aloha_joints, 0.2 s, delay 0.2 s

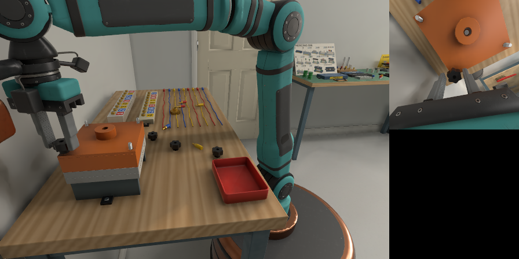R joints -39 7 85 0 88 -50, 584 420 146, 0 0 -100, -100 3 0, 40. Camera 273 731 349, 14 -88 -45, -99 -15 -1
[-0.676, 0.124, 1.477, 0.001, 1.538, -0.865, 0.36]

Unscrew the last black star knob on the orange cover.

[-0.676, 0.123, 1.479, 0.000, 1.535, -0.788, 0.36]
